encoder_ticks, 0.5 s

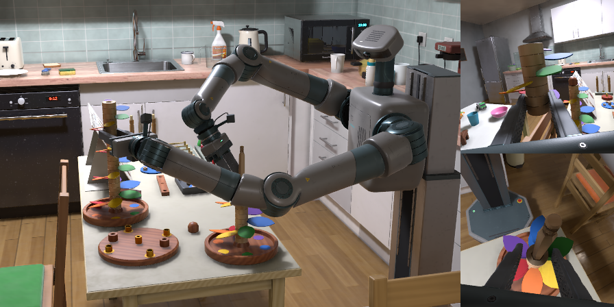R joints 116 1 -125 75 -18 74 73, 532 105 208, -49 24 -84, 44 90 0, 54. L joints 74 18 -36 51 114 -50 -60, 916 60 379, 47 -88 1, -88 -47 0, 39. Torso joints 568. Base. Camera 866 1934 868, -15 -95 -29, -99 16 0
3372,2054,623,2899,1842,2893,2874,54,2886,2248,1634,2627,3342,1479,1367,39,568,0,0,2048

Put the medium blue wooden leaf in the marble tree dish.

3390,2061,637,2831,1841,2975,2852,54,2886,2248,1634,2628,3342,1480,1367,27,569,0,0,2048
